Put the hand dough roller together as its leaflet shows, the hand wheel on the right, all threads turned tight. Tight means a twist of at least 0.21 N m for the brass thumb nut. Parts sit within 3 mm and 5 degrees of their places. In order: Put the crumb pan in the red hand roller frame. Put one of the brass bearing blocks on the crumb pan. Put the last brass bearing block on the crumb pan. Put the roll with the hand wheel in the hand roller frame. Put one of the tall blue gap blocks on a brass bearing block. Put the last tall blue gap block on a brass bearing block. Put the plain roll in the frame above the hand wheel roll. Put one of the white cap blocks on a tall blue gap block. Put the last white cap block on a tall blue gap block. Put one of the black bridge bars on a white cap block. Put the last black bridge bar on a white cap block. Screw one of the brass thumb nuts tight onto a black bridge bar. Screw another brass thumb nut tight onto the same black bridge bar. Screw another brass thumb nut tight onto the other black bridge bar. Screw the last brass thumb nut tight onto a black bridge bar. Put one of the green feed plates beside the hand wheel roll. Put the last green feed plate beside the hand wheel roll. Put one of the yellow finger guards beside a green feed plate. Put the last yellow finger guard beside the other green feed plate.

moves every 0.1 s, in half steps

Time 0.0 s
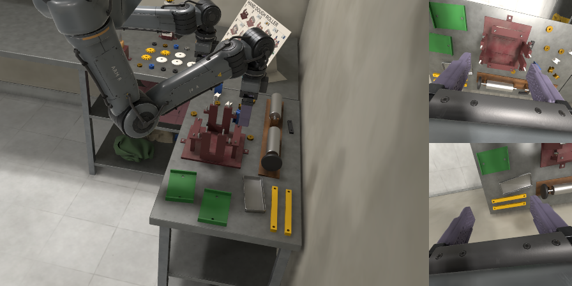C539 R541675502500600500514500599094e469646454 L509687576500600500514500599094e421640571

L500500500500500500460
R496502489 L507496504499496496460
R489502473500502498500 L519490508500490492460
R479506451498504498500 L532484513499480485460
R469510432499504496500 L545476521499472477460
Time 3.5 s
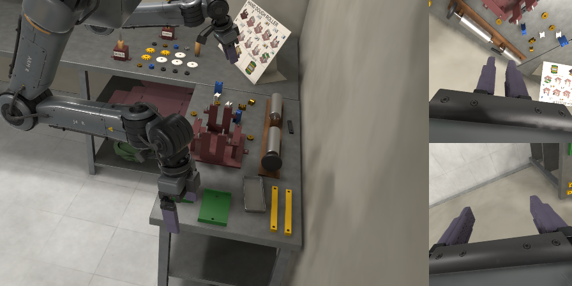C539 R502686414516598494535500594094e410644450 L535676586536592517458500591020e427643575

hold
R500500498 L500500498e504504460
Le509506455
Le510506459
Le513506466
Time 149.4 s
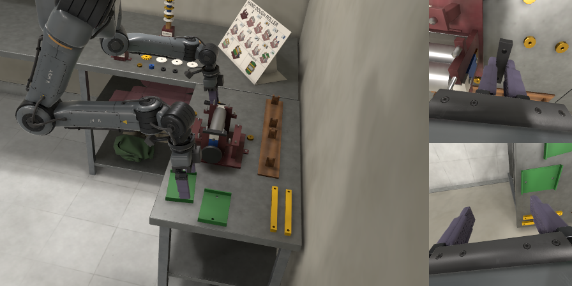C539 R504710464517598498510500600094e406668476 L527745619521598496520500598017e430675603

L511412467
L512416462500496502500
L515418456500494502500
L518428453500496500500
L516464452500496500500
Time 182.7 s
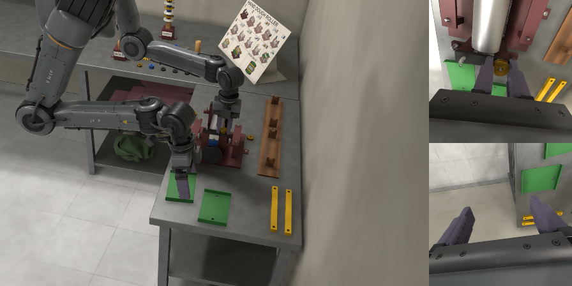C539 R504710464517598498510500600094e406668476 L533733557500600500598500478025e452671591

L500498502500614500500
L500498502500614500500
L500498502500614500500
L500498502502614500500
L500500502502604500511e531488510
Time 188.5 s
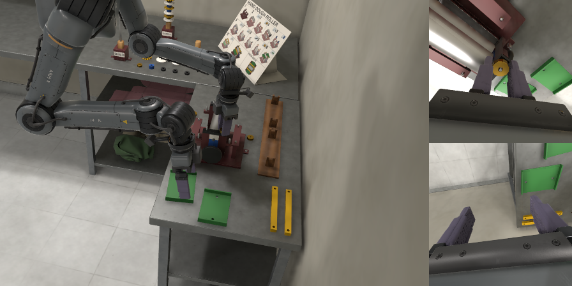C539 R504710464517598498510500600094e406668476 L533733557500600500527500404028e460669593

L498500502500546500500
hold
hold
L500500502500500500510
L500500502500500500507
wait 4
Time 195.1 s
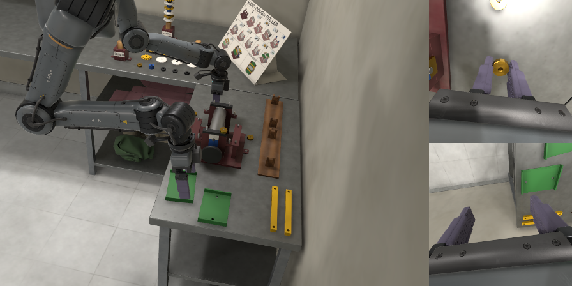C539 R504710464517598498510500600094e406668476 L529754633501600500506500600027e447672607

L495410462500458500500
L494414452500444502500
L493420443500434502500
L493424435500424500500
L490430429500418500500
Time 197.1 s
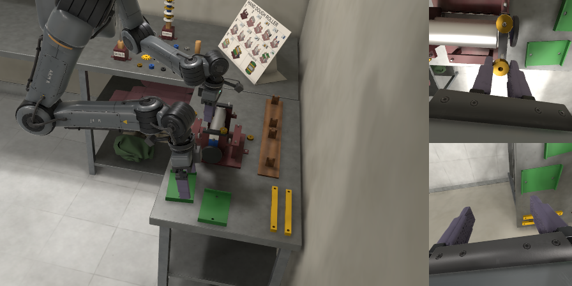C539 R504710464517598498510500600094e406668476 L519723559500600500475500403027e451672604

L498540491
L502520502500498500500
hold
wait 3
L500500500
L498502500
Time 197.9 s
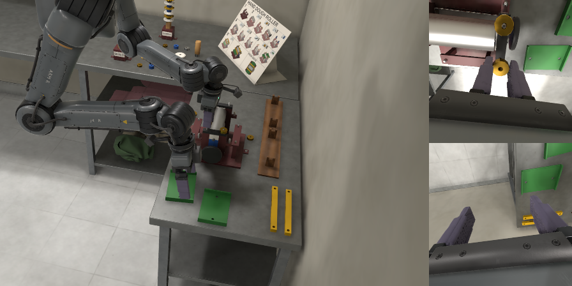C539 R504710464517598498510500600094e406668476 L519727559500600500477500403027e448673598

L498504502
L498504502498502498500
L498504500
L498508500500500500500
L502510500
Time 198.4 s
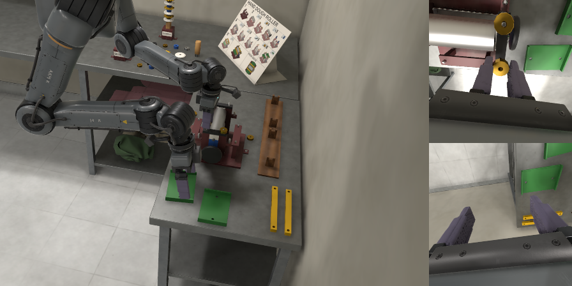C539 R504710464517598498510500600094e406668476 L518729559501600500477500403027e446673597

L502510500
L500512500
L500512500
L498510500
L500506500
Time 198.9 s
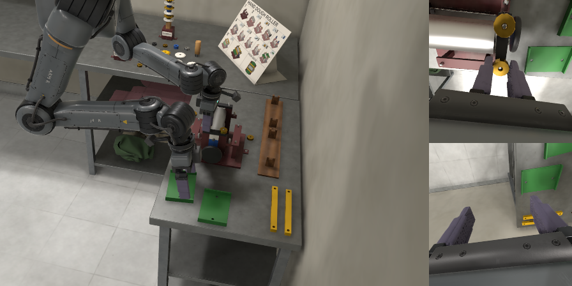C539 R504710464517598498510500600094e406668476 L518732559500600500477500403027e444673593

hold
hold
hold
L500500498500546500500
L500500498500594500500
L500500498500610500500
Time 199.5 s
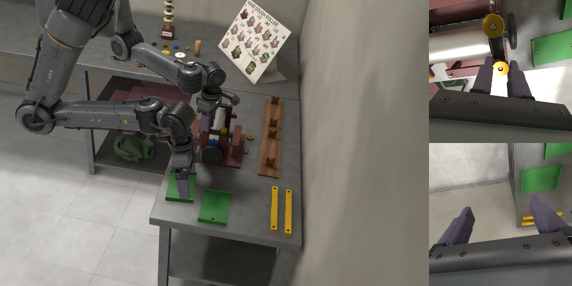C539 R504710464517598498510500600094e406668476 L518732559500600500445500417027e442674594

L500500500500612500500
L500500500500612500500
L500500500500610500500
L500500500500612500500
L500500500500612500500
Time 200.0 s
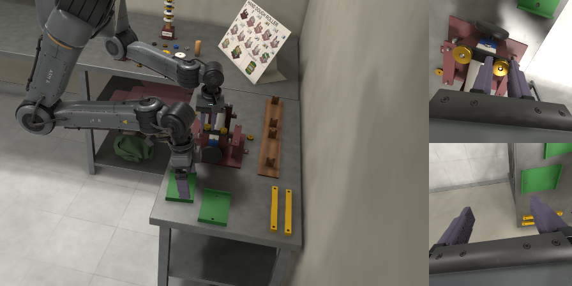C539 R504710464517598498510500600094e406668476 L518732559500600500400500498027e437675595

L500500500500610500500
L500500500500610500500
L500500500500612500500
L500500500500612500500
L500500500500610500500
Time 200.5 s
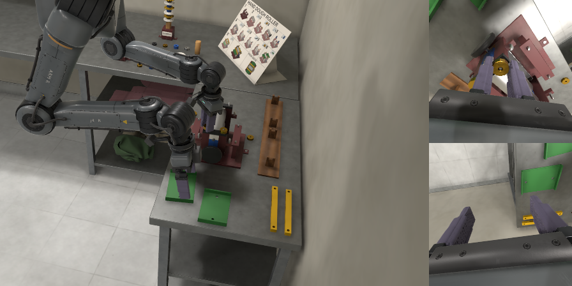C539 R504710464517598498510500600094e406668476 L518732559500600500459500591027e435675595

L500500500500610500500
L500500500500612500500
L500500500500612500500
L500500500500610500500
L500500500500610500500
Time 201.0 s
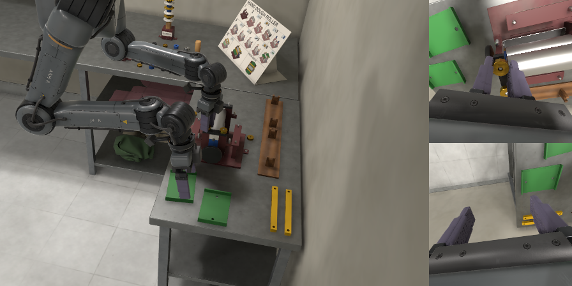C539 R504710464517598498510500600094e406668476 L518732560500600500560500580027e436675593

L500500500500612500500
L500500500500612500500
L500500498500610500500
L500500498500610500500
L500500498500610502500e530494484
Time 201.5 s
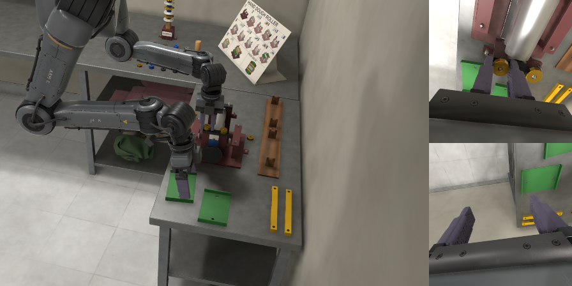C539 R504710464517598498510500600094e406668476 L518732560500600500600500497027e440674591

L500500498500612502500
L500500498500612500500e516496491
L500500498498612500500e502500498
L500500498498612500500e498500500
L500500498500612500500e500500500
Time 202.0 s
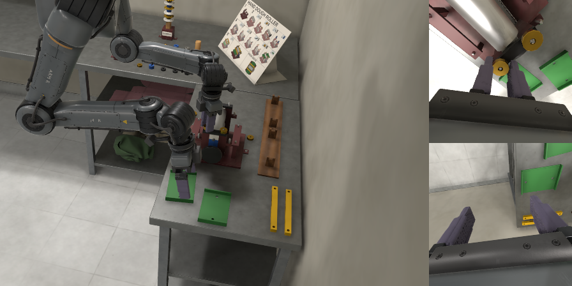C539 R504710464517598498510500600094e406668476 L518732560500600500535500406027e444673589

L500500498500612500500e500500500
L500500498498604500510e500500500
L500500498498564500509
L500500498500522500500
hold
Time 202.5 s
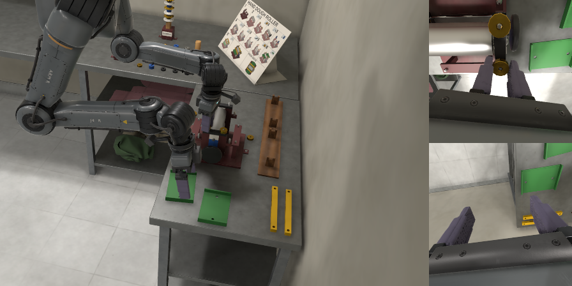C539 R504710464517598498510500600094e406668476 L518732560500600500465500406027e444673589

hold
hold
L500500502500492500500
L500500502500450500500
L500500500500406500500
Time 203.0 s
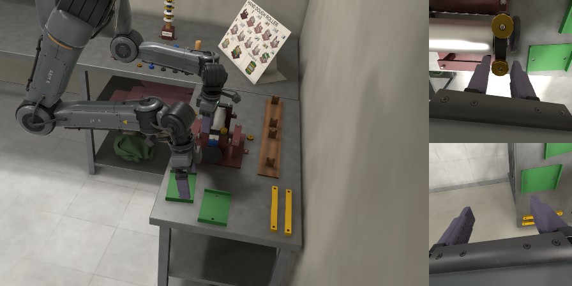C539 R504710464517598498510500600094e406668476 L519732559500600500481500402036e443673589

L500500500500388500500
L500500500500384500500
L500500500500384500500
L500500502500384500500
L498500502502386500500
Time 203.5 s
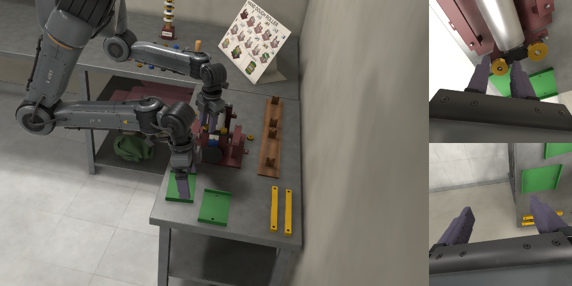C539 R504710464517598498510500600094e406668476 L518732559500600500579500439036e437674592

L500500500502384500500
L500500500500384500500
L500500500500384498500
L500500500502384498500
L500500500500384500500
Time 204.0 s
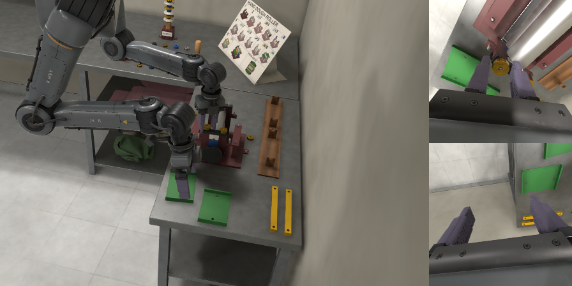C539 R504710464517598498510500600094e406668476 L518732559500600500590500544036e435675595

L500500500500384500500
L500500500500384500500
L500500500500384500500
L500500500500386500500
L500500500502386500500
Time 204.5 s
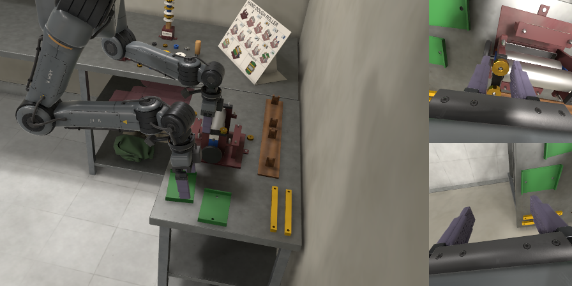C539 R504710464517598498510500600094e406668476 L518732559500600500501500600036e436675596

L500500500502384500500
L500500500500384500500
L500500500500384500500
L500500500500384500500
L502500500500384500500
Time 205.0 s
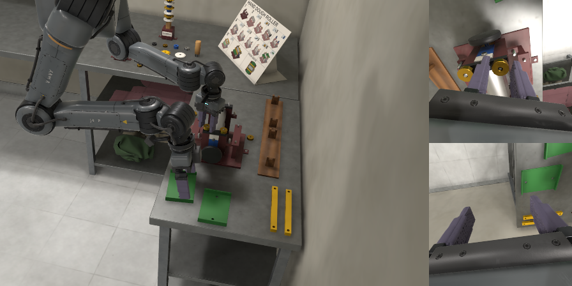C539 R504710464517598498510500600094e406668476 L518732559500600500416500554036e441674595

L500500500500384500500e531494488
L500500498502384500500
L500500498502386500500e515496495
L500500500500384500500e498500502
L498500502500384500500e498500502
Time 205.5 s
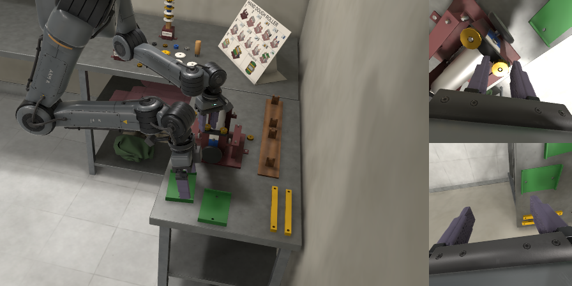C539 R504710464517598498510500600094e406668476 L518732559500600500420500440036e445673593

L500500500500384500500e500500500
L502500500500384500500e502500498
L500500500500392500484e507498497
L500500500500434500500
L502500500500476500500
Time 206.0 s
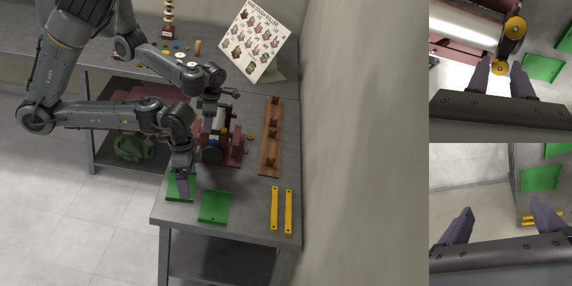C539 R504710464517598498510500600094e406668476 L518732559500600500502500400031e446673592

hold
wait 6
L500500498
hold
hold
L500500498500548500500
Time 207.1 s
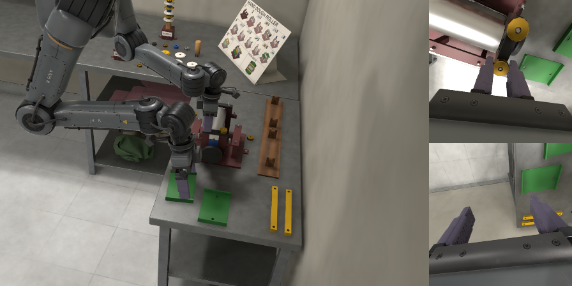C539 R504710464517598498510500600094e406668476 L518732559500600500500500400025e447673592

L500500498500596500500
L500500498500610500500
L500500498500610500500
L500500498500610500500
L500500498500610500500
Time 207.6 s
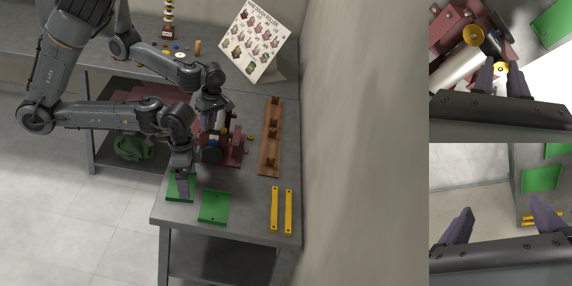C539 R504710464517598498510500600094e406668476 L518732559500600500413500451025e441674595

L500500498500610500500
L500500498500612500500
L500500498500612500500
L500500498498610500500
L500500498498610500500
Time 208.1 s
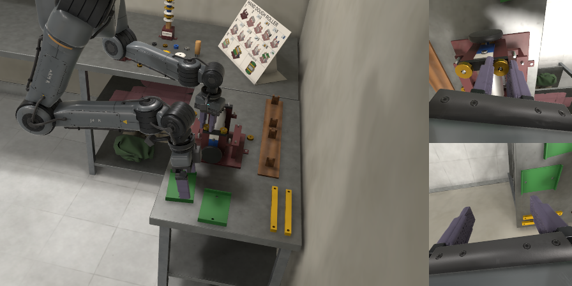C539 R504710464517598498510500600094e406668476 L518732559500600500415500552025e436675596

L500500498500612500500
L500500498500610500500
L500500498498610500500
L500500498500610500500
L500500498500612500500
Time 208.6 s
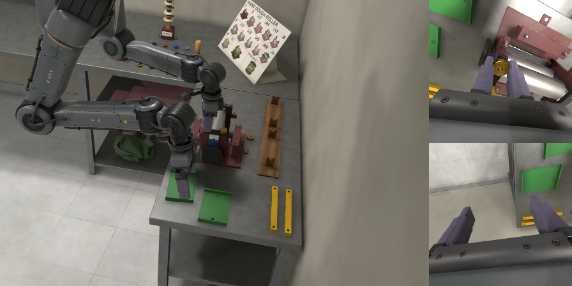C539 R504710464517598498510500600094e406668476 L518732560500600500493500600025e435675595

L500500498498610500500
L500500498500610500500
L500500498500612500500
L500500498500610502500
L500500498500610500500
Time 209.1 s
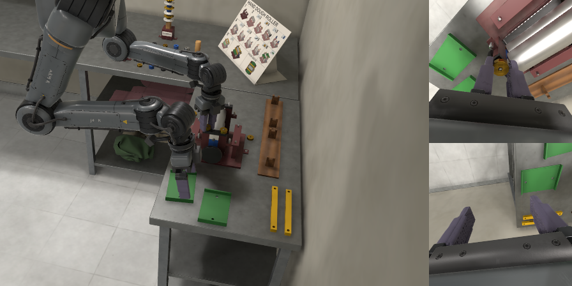C539 R504710464517598498510500600094e406668476 L518732560500600501589500545025e437675593

L501500496498610500500
L501500496500610502500e528494483
L501500496500612500500
L501500496498612500500
L501500496498610500500e518496489
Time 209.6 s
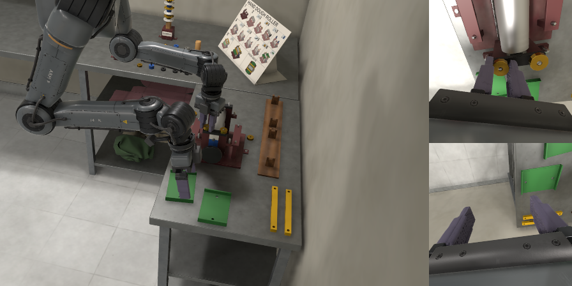C539 R504710464517598498510500600094e406668476 L518732560500600500583500444025e443673590

L501500496500610500500e509498494
L501500496500612500500e503498496
L501500496500612500500e498498500
L501500496500602502511e498498500
L501500496500562502500
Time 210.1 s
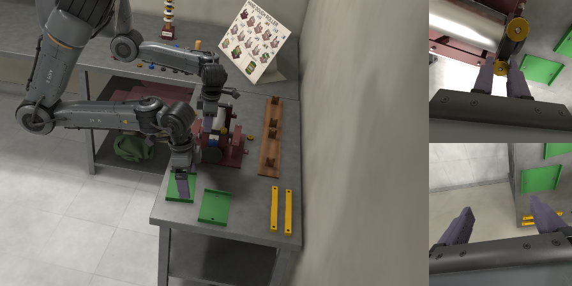C539 R504710464517598498510500600094e406668476 L518732560500600500499500400025e444673590

L501500496500522500500
hold
L500500502500490500500
L499500504500450500500
L500500502500410500500
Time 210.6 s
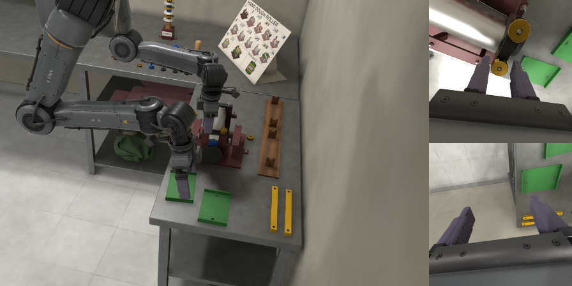C539 R504710464517598498510500600094e406668476 L519732559500600500520500402036e443673590

L500500500500392500500
L500500500500388500500
L500500500500388500500
L500500500500390500500
L500500500500390500500
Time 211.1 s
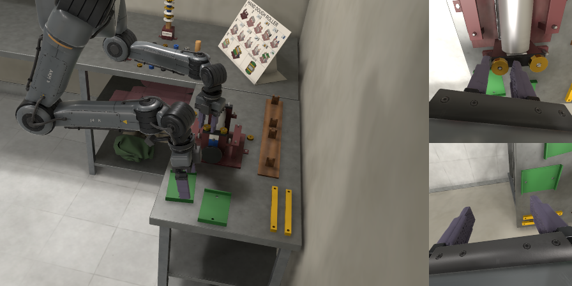C539 R504710464517598498510500600094e406668476 L518732559500600500595500470036e438674592

L500500500502388500500
L500500502502388500500
L500500502500388498500
L498500500500390498500
L498500500500390500500
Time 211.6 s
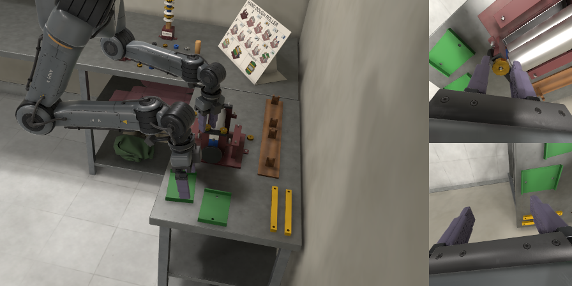C539 R504710464517598498510500600094e406668476 L518732559500600500572500569036e435675595

L500500500500388500500
L500500500500388500500
L500500500500390500500
L500500500500390500500
L500500500502388500500
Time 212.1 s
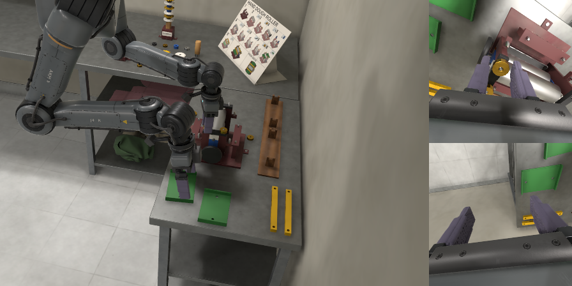C539 R504710464517598498510500600094e406668476 L518732559500600500474500597036e436675595

L500500500502388500500
L502500498500388500500
L500500500500388500500
L500500500500390500500
L502500500500398500484
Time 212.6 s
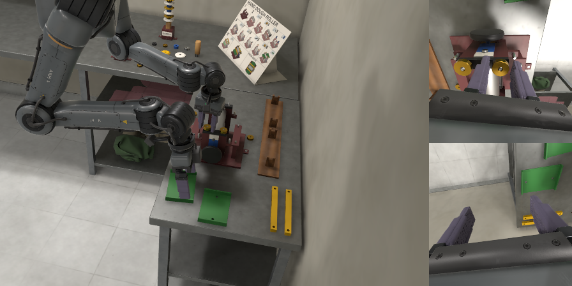C539 R504710464517598498510500600094e406668476 L518732559500600500403500524036e440674595

L500500498500436500500
L500500498500478500500
hold
L500500502
hold
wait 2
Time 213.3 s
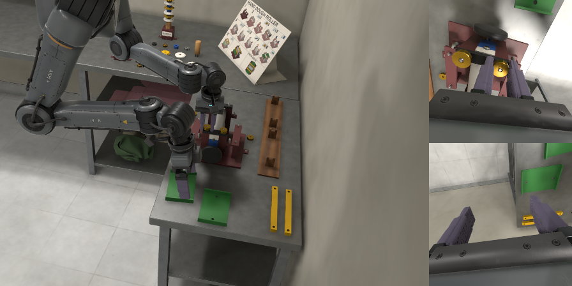C539 R504710464517598498510500600094e406668476 L518732559500600500400500505025e442674594

L500500502500548500500
L500500502500596500500
L502500502500612500500
L502500502500612500500
L502500500500614500500
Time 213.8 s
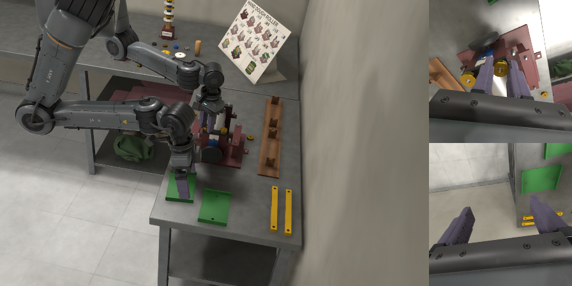C539 R504710464517598498510500600094e406668476 L518732559500600500432500574025e438674595

L504500501500614500500
L504500501500614500500
L504500499498614500500
L504500499498614500500
L505500497498614500500
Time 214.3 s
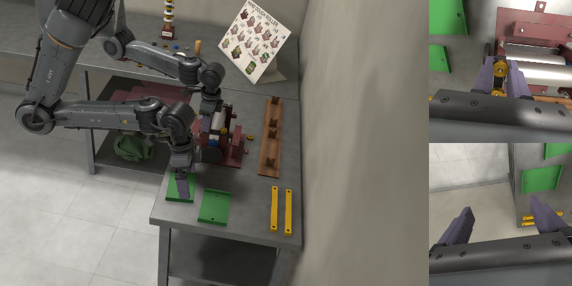C539 R504710464517598498510500600094e406668476 L518732560499600500532500595025e435675595

L505500497498614500500
L505500495498614500500
L505500495498614500500
L503500495498614500500
L503500495498614500500
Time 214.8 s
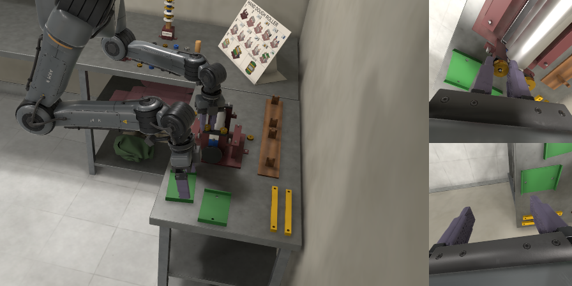C539 R504710464517598498510500600094e406668476 L518733560500600501599500517025e436675594

L501500494498614500500
L502500492498614502500
L499500494498614502500
L499500494498614502500
L499500494498614502500
